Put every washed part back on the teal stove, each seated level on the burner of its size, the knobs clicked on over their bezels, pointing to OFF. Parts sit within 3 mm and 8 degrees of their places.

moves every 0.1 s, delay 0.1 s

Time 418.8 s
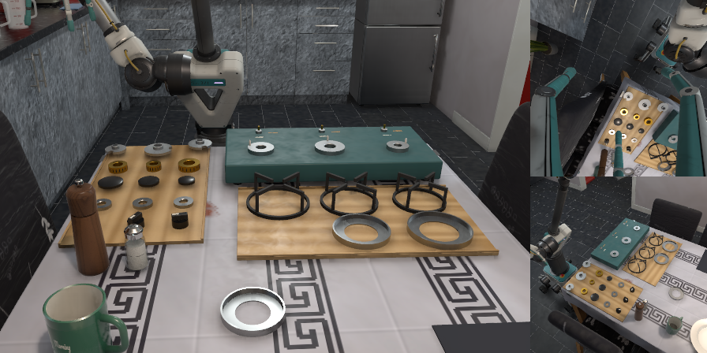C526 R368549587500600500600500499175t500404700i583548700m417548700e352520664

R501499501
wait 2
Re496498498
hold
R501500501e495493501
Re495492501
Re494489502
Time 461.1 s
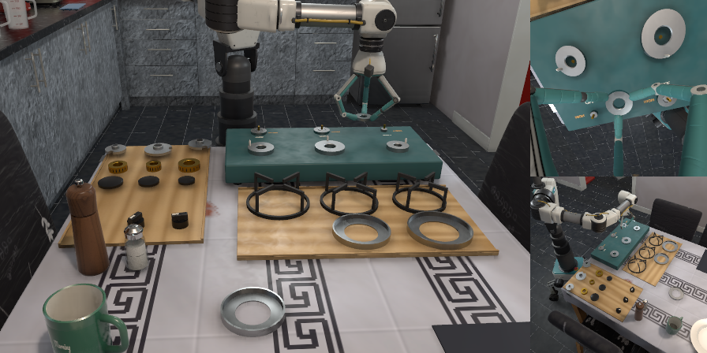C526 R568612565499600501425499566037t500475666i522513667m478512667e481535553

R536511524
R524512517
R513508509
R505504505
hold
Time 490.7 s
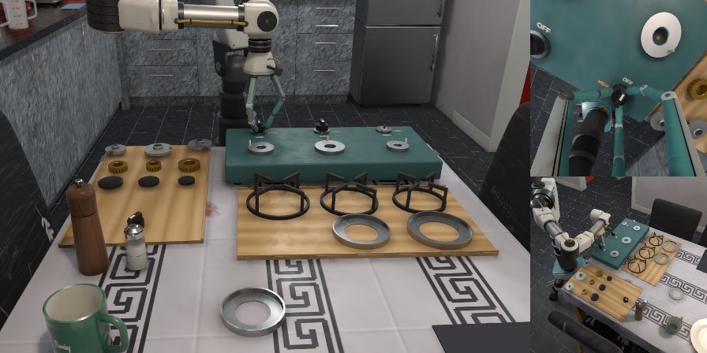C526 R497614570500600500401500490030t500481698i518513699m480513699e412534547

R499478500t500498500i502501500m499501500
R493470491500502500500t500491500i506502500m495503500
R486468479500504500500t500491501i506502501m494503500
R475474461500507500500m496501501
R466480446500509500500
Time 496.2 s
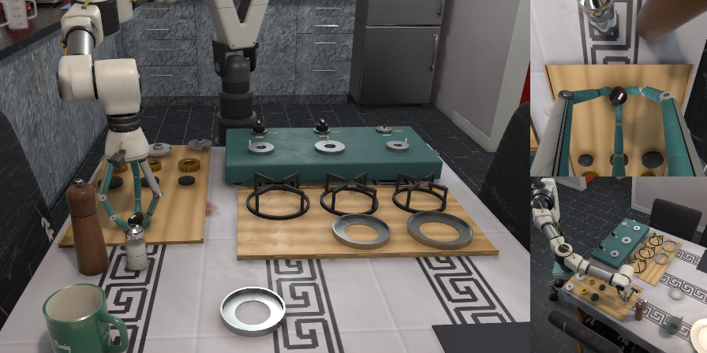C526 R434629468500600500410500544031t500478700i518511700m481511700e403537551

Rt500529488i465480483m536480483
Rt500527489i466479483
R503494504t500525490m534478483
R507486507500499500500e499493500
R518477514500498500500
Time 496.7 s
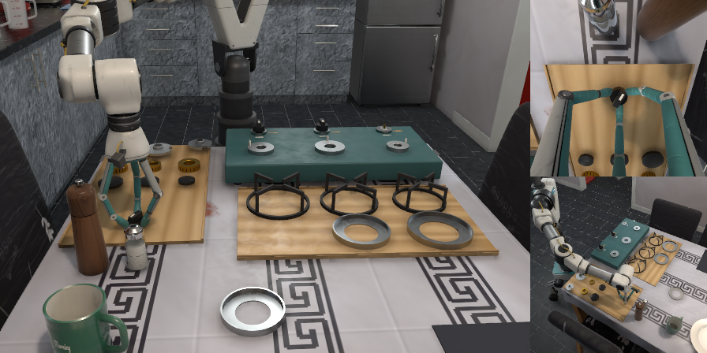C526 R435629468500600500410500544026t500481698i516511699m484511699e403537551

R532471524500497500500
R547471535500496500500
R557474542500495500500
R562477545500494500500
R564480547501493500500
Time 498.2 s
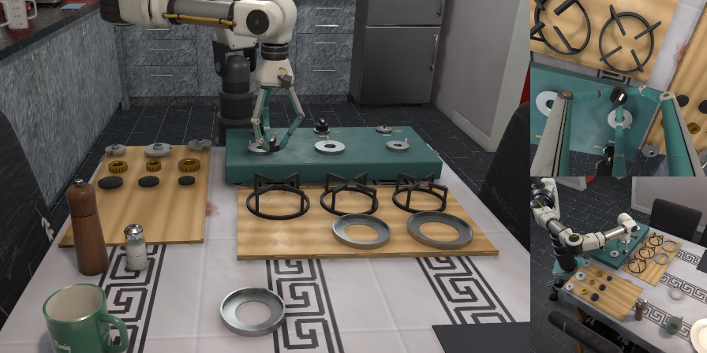C526 R508607520500600499402500520026t500481698i516510699m484511699e420530544

R566493548501494499500
R566493548500494499500e558499498
R566494548500494500500
R566494549500493500500
R566496549500493500500
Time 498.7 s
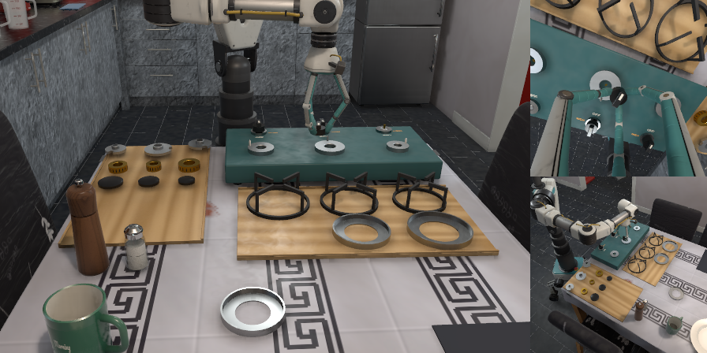C526 R536605541500600500401500511026t500481698i516510699m484510699e445530543

R566497549500493499500
R566498548500494499500
R566499548500494499500
R564501547499494499500
R561504545499494499500
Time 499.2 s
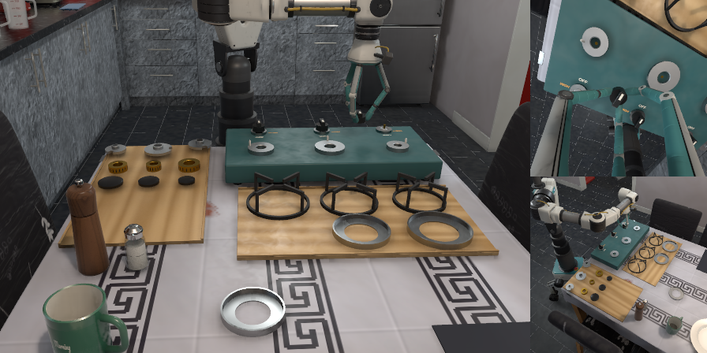C526 R565604561500600501400500501026t500481698i516510699m484510699e474530549

R552507538499495499500
R539510529500496499500
R524509518
R511506510
Rt500525491i467477483
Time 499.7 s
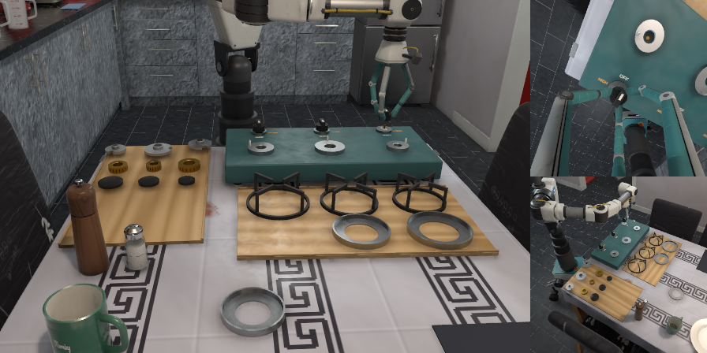C526 R583608574500600500400500495026t500481698i516510699m484510699e494532561

hold
hold
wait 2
R500499501
R499500500
hold
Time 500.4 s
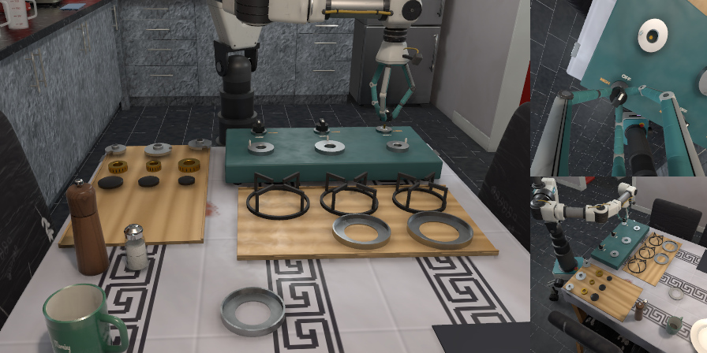C526 R584608575501600500400501495026t500481698i516510699m484510699e495532561

hold
hold
R500499502500500501500
hold
hold
R500502501499499500500
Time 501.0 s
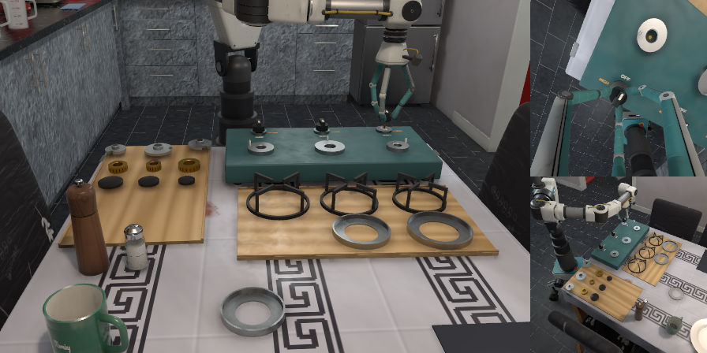C526 R583609575500600500400500495026t500481698i516510699m484510699e495532561

R500506501
R500509502
R500510502
R500511502
R500511501
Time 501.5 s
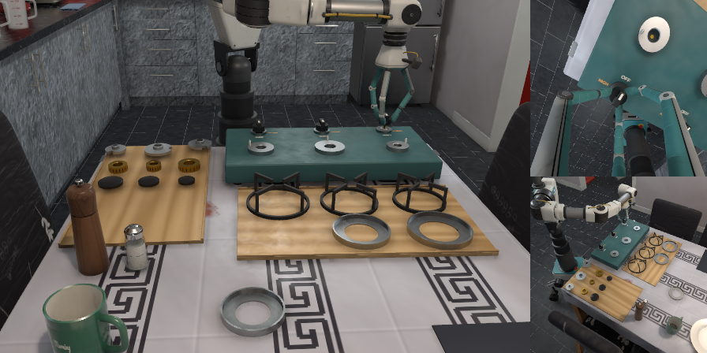C526 R583611575500600500400500494026t500481698i516510699m484510699e495533561

R501511501
R501511501
R500510501
R500512501
hold
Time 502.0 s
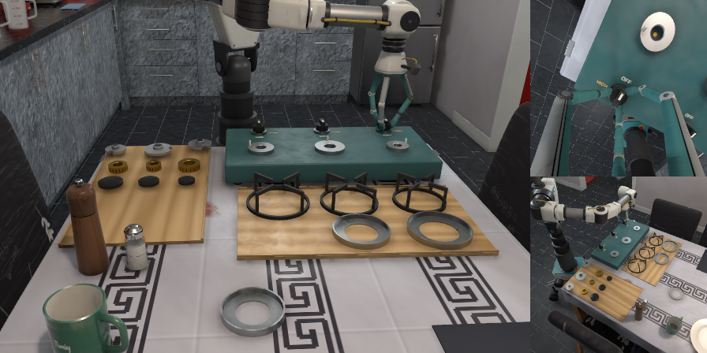C526 R583615575500600500400500494025t500481698i516510698m484510698e495535562

R501510501t500526490i467480484m533480484
R501506501
R501502501
R501498501
R500495501
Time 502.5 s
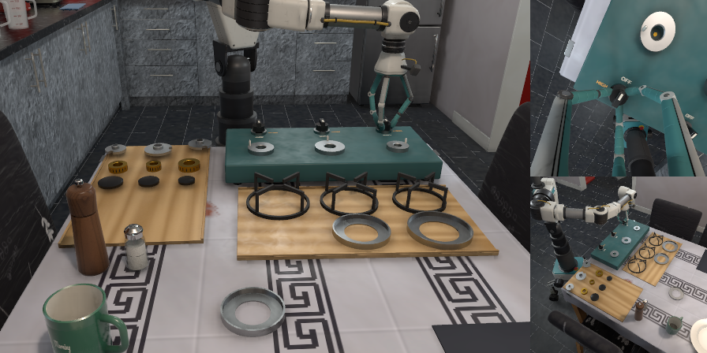C526 R583615575500600500400500494025t500481697i516510698m484511698e496536562

hold
hold
R501496502
hold
hold
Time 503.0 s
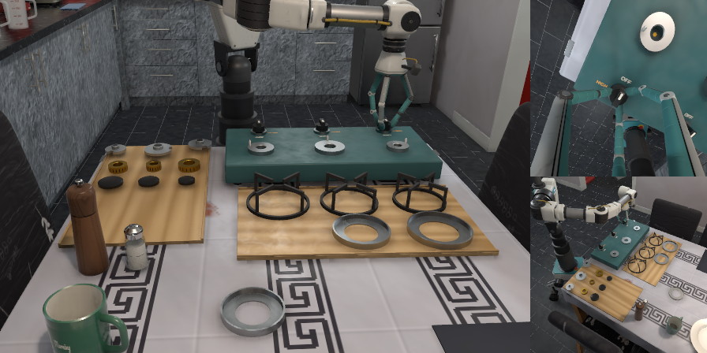C526 R583615575499600500400499494025t500481698i516510698m484511698e495535562

R500497502t500513496i483489494m517489494
R500498501t500499500i500500501m501500500
R500499501i501500500m499500500
R501498501t500499500i501501500m499501500
R500490501t500499499i501500499m499500499
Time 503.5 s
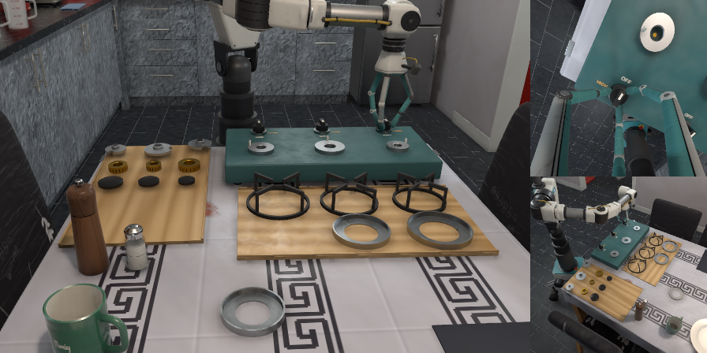C526 R583614575500600500400500494030t500478698i518511699m482512699e495535562

R500479501t500498499i501501499m499501499
R500467502t500490501i509505500m491504500
R500464502t500484502i515508501m485507501
R500473502t500482502i516508501m484508501
R500485501t500490501
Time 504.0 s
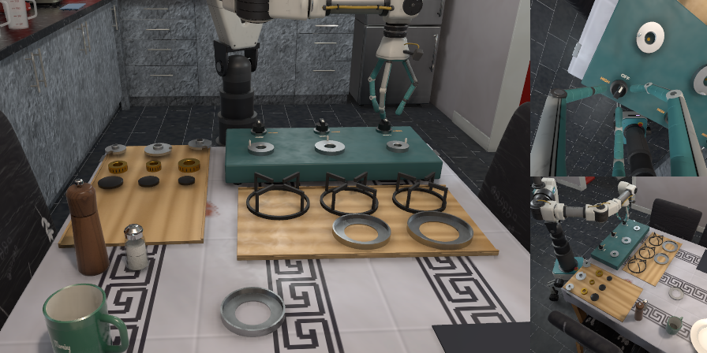C526 R584604575500600499400500494057t500465699i530518699m470518699e495530561

hold
Rt500499500
hold
hold
B503498503
B512494510
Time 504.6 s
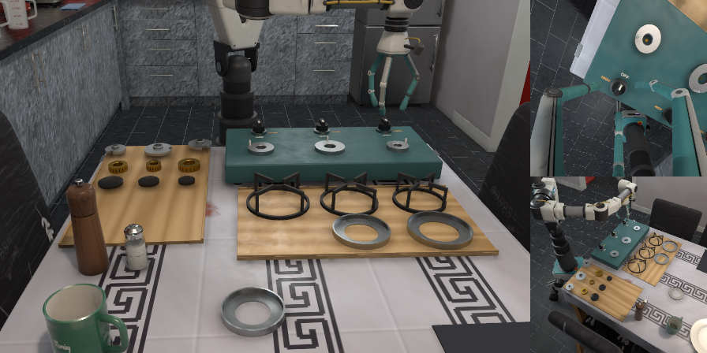C526 R583602575500600500400500494072t500457700i536521699m464521699e495529561

B524488519
B536482528
B545477535
B552474540
B555473543
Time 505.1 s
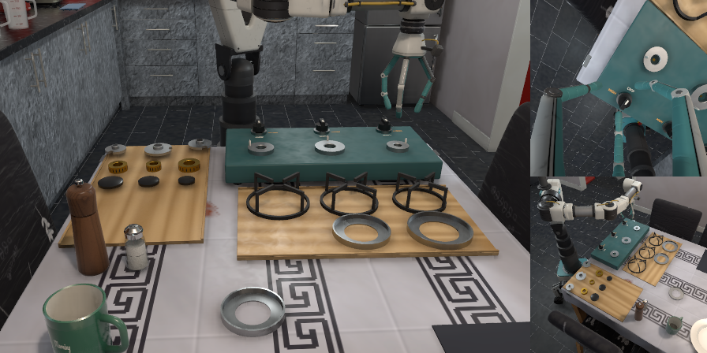C526 R594602568500600499401500486072t500457700i536521699m463521699e507529547

B554475543
B550477539
B543480533
B532484526
B520490517
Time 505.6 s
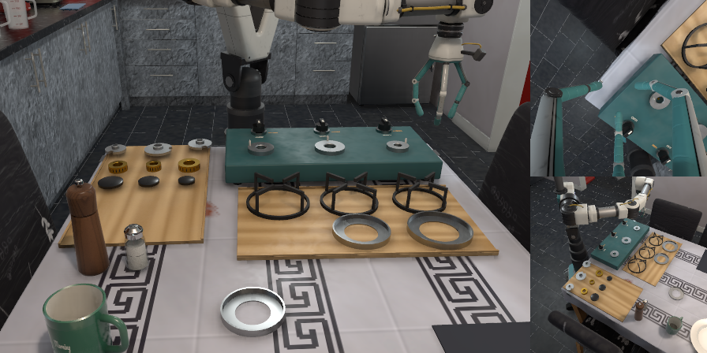C526 R613602556500600500404500472072t500457700i536521699m463521699e531529523

hold
hold
hold
hold
hold
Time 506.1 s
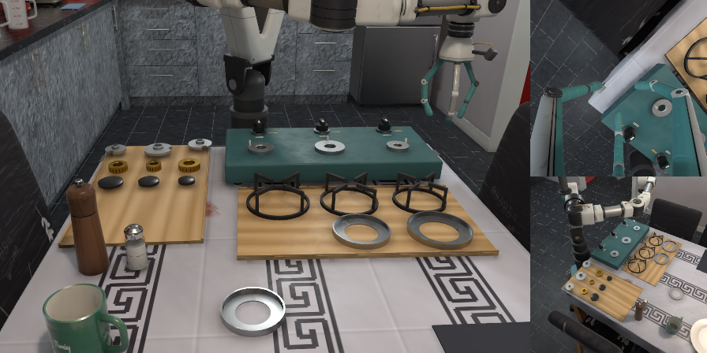C526 R618602556500600499405500469072t500457700i536521699m463521699e536528520

hold
hold
hold
hold
R500499500i501501500m499500500
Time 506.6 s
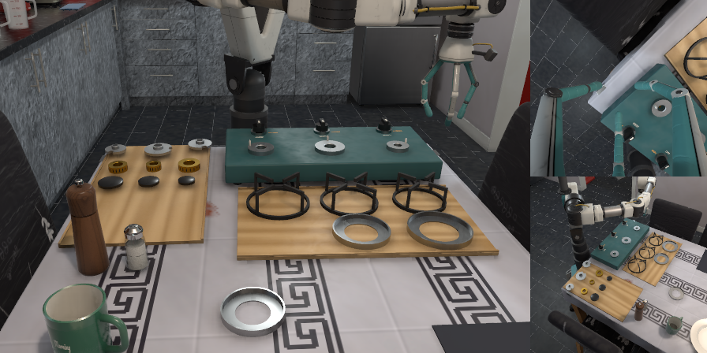C526 R617602555500600500405500469072t500457700i536521699m463521699e536529519

R499498492500498500500t500494500i506503500m494503500
R498496482500496500500t500489500i511506500m490506500
R497494466500492500500t500484500i514508500m486508500
R495493453500489500500t500483500i515509500m485509500
R492493440500487500500t500483500i515509500m485509500
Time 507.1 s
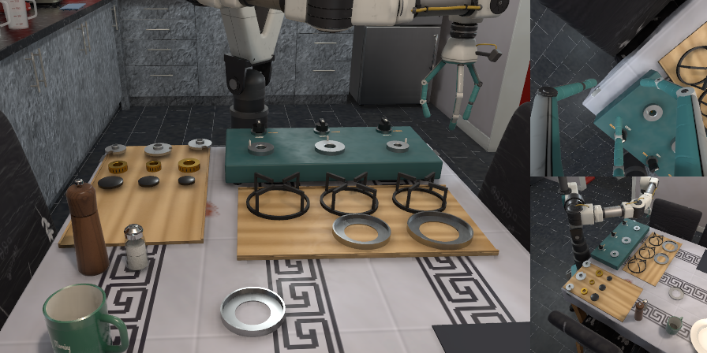C526 R617601547500600500407500463101t500443700i549528700m451528699e534528517

R490493433500485500500t500484500i515509500m485509500
R487494430500484500500t500489500
R484495430499484500500
R481497431499484500500
R480499432499484500500
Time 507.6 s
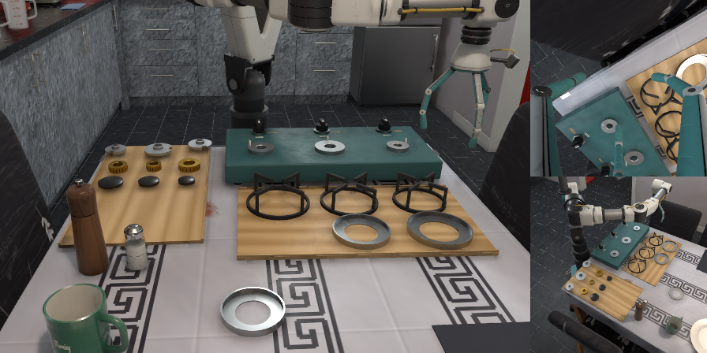C526 R612599518500600500418500443140t500423700i566538700m434538699e524526507

R477502433500484500500
R475505433500484500500
R472508434500484500500
R471512436499484500500
R469520439499485500500
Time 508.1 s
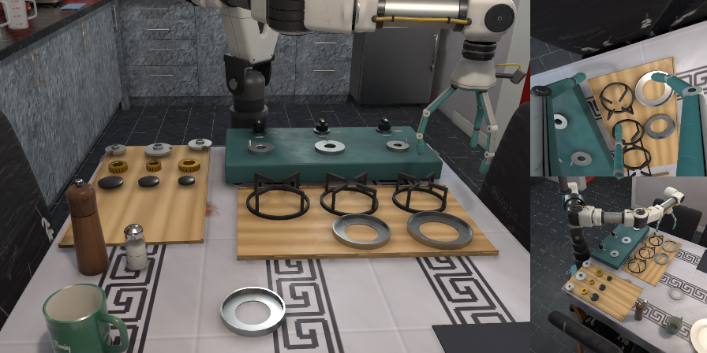C526 R602601488500600501434501425141t500423700i566538700m434539699e514527499

R469527443499486500500
R473536452499488500500
R478541463499490500500
R486540478
R492532489499497500500
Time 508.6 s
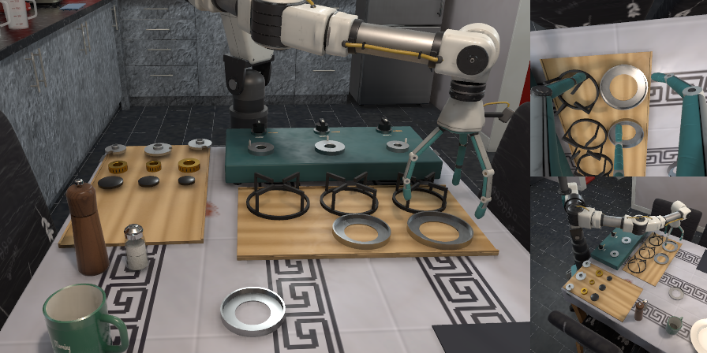C526 R590615466500600500449500414141t500423700i566538700m434539699e506532495

R496519497
hold
hold
R500499502500500500500
hold
hold
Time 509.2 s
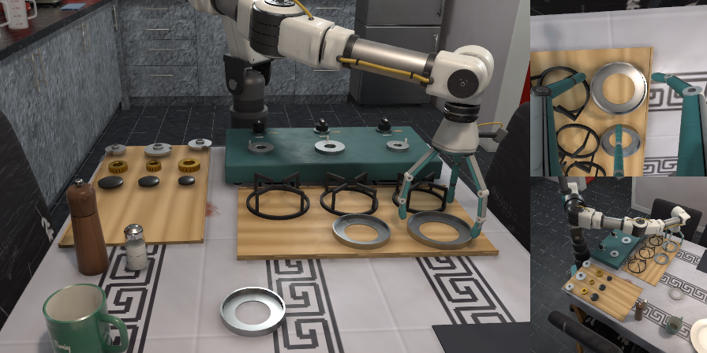C526 R589622464500600500450500413141t500423700i566538700m434539699e506537496

hold
hold
hold
R500497502
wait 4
R499505501
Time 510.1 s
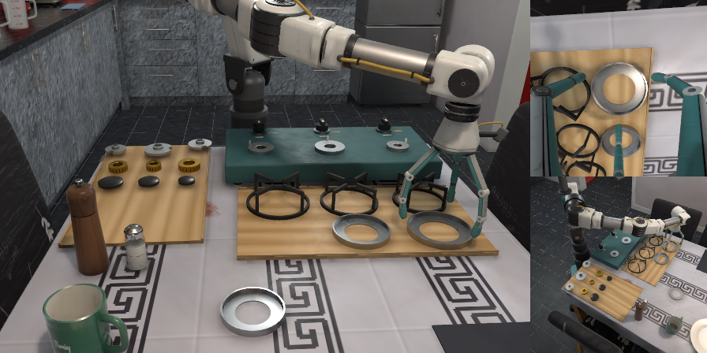C526 R589622464500600500450500413141t500423700i566538700m434539699e506536496

R499511501
R499516501
R499516501
R499513502
R499509502
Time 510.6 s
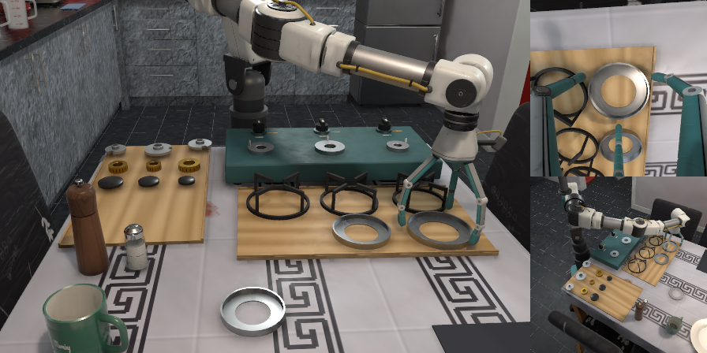C526 R589627464500600500450500413141t500423700i566538700m434539699e507539497

R499504501
hold
R499501501
hold
hold
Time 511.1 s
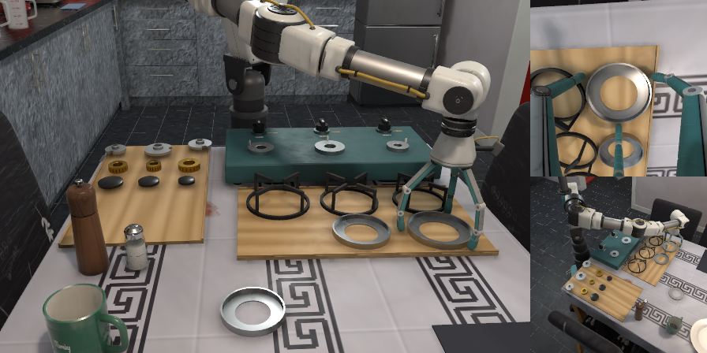C526 R589629464500600499450500413140t500423700i566538699m434539699e507540497

Rt500504500i496497500m504497500
hold
Rt500504500i495497500m505497500
Rt500504500i494497501m505497500
Rt500504500i494497501m505497500
Rt500504500i494497501m505497500
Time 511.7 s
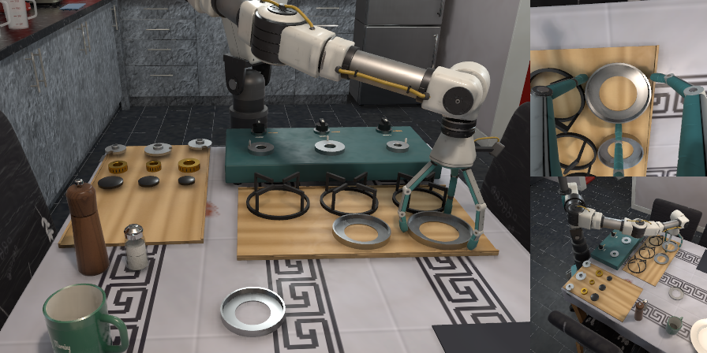C526 R589629464501600499450500413131t500428700i565537699m439535699e506540497

Rt500504500m501500500
Rt500499500
Ri494496501
hold
hold
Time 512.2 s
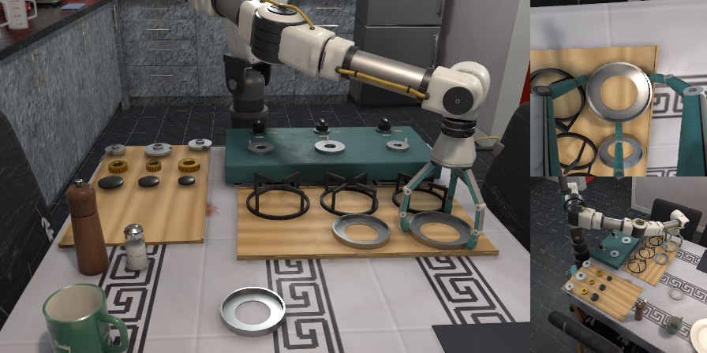C526 R589629464501600499450500413128t500430700i563536699m441535699e506540497

Ri494497501
Rt500504500i495497501m506496501
Rt500510501i488493501m513492501
Rt500515500i481489500m520488500
Rt500515500i480489500m520488500
R500492502
R500482502t500514501
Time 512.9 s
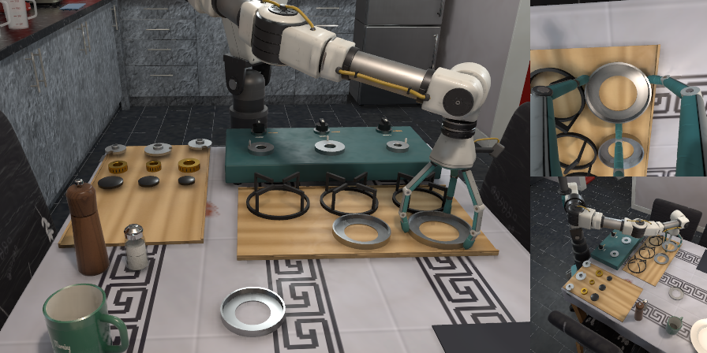C526 R589630464500600500450500413122t500432699i558534700m443533699e507540497

R497466505
R493451512
R485444525
R476445540
R467454554
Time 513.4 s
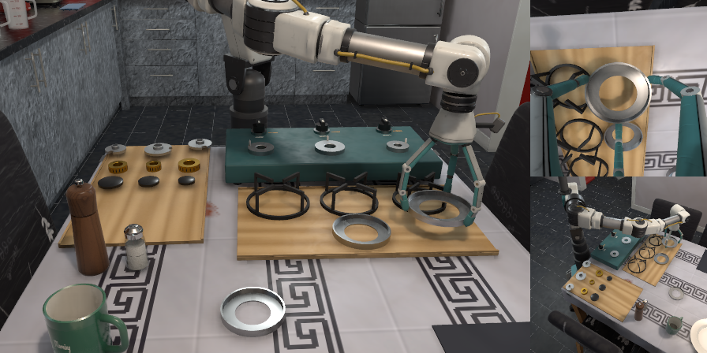C526 R587616467500600500450500413122t500432699i558534700m443533700e501533493

R461465563
R458476569
R456485572
R456491573501501501500
R456496573
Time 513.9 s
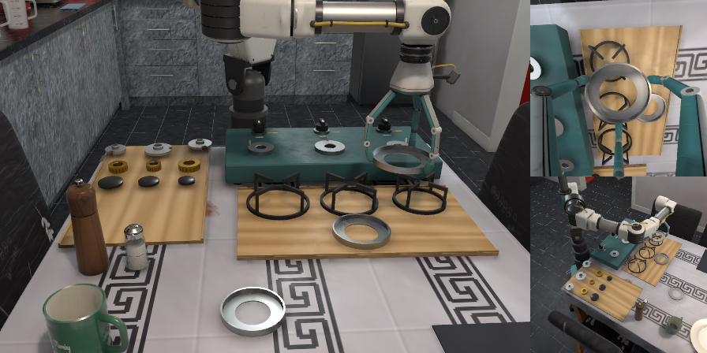C526 R571602493501600499450499413122t500432699i558534700m443533700e482528486

R456501573e475502496
R456504573e480503497
R457508571i482488500m520489500e488504499
R459512568
R465514558
